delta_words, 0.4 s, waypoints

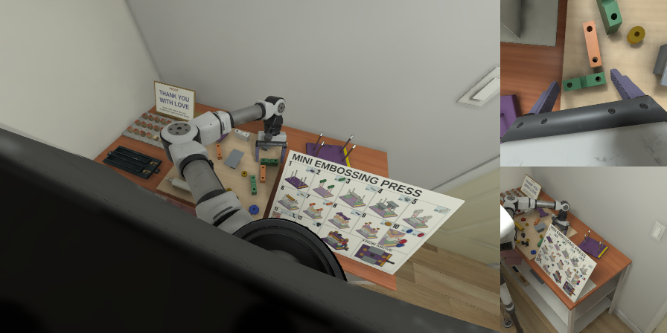R 85 596 439, -2 90 -43, -100 0 5, 96. Base. Head 22 56. Camera 641, 0 83 56, 100 0 0

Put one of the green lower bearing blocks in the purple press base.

R down 14 tipaway 0 B500500500
